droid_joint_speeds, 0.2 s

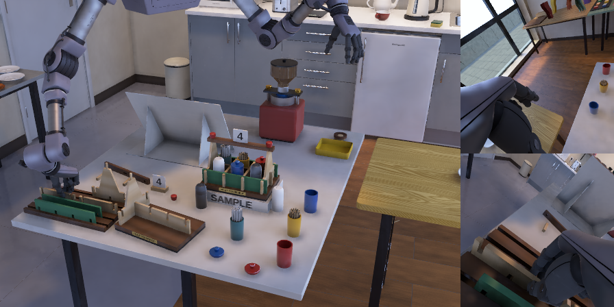R joints -12 38 51 72 -82 -155, 90 -529 55, 0 0 -100, -44 90 0, 3, tips 15 38 124, 21 56 125, 5 56 125, -11 40 64, -27 38 58. L joints 31 21 103 34 -100 5, 573 328 477, -9 -16 -98, -98 16 7, 96, tips 15 12 123, 26 -105 124, 5 -106 125, -16 -106 122, -40 -102 103. Torso joints 678. Base. Camera 1624 -1128 966, -67 60 -44, 67 74 -1

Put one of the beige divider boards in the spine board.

[-0.03, 0.02, 0.07, 0.03, -0.01, 0.04, 1.00, 0.000, 0.000, 0.000, 0.000, -0.007, -0.003, 0.000, -0.002, -0.005, 0.000, 0.000, -0.012, 0.000, 0.000, 0.000, 0.00, 0.00, 0.00, 0.00, 0.00, 0.00, 0.00, 0.000, 0.000, 0.000, 0.000, 0.000, 0.000, 0.000, 0.000, 0.000, 0.000, 0.000, 0.000, 0.000, 0.000, 0.000, 0.000, 0.000, 0.000, 0.00]
